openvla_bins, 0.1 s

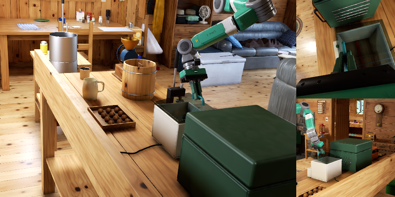R 215 -7 1584, 19 97 -18, -90 10 -41, 10. Base. Camera 751, 8 -94 -34

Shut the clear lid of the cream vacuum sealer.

129 132 130 128 128 130 16 128 128 128
